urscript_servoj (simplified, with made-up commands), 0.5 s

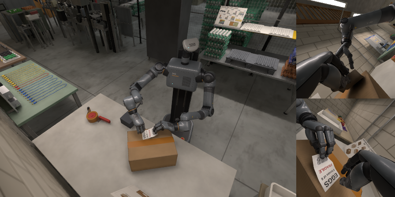R joints 50 42 -22 91 71 -75 -14, 683 -148 241, 10 12 -99, 63 76 15, 8, tips 16 34 124, 25 59 124, 6 59 125, -14 59 121. L joints 27 16 -19 102 78 -38 -46, 635 -60 219, 42 -70 -57, -23 53 -82, 0, tips 17 -41 122, 24 -52 124, 6 -51 124, -12 -44 119. Torso joints 618. Base. Camera 1256 174 1154, -67 -30 -68, -38 93 -4
right: servoj([0.8670, 0.7266, -0.3778, 1.5796, 1.2405, -1.3008, -0.2415])
right: rq_move(233)
right: set_thumb([0.016, 0.034, 0.124])
right: set_index([0.025, 0.059, 0.124])
right: set_middle([0.006, 0.059, 0.125])
right: set_ring([-0.014, 0.059, 0.121])
left: servoj([0.4729, 0.2777, -0.3342, 1.7724, 1.3552, -0.6643, -0.7983])
left: rq_move(255)
left: set_thumb([0.017, -0.041, 0.122])
left: set_index([0.024, -0.052, 0.124])
left: set_middle([0.006, -0.051, 0.124])
left: set_ring([-0.012, -0.044, 0.119])
set_torso([0.618])
set_base([0.000, 0.000, 0.0000])

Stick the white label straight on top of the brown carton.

right: servoj([0.7855, 0.6958, -0.4203, 1.6346, 1.1740, -1.2322, -0.2176])
right: rq_move(231)
right: set_index([0.024, 0.059, 0.124])
left: servoj([0.4623, 0.2887, -0.3380, 1.7788, 1.3477, -0.6722, -0.7897])
left: set_thumb([0.021, -0.060, 0.114])
left: set_index([0.023, -0.037, 0.117])
left: set_middle([0.006, -0.040, 0.117])
